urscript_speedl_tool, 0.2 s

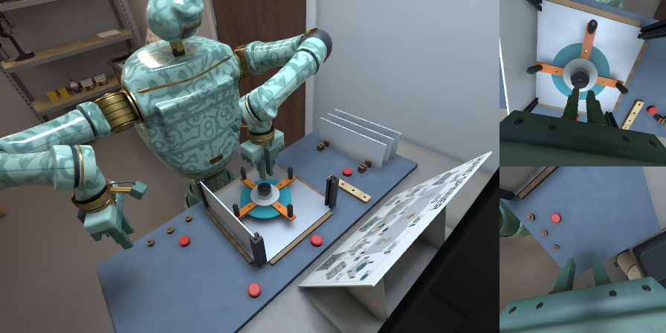R -339 453 332, 0 100 0, 31 0 -95, 30. L -19 489 536, 0 100 -1, 79 1 61, 15. Base. Camera 1452, -9 65 76, 99 13 0

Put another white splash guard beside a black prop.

speedl(in_tool([0.000, 0.000, 0.000, 0.00, 0.00, 0.00]), a=5) # right
rq_move(185) # right
speedl(in_tool([-0.010, 0.260, 0.000, 0.01, 0.00, 0.00]), a=5) # left
rq_move(220) # left
set_base([0.000, 0.000, 0.00])
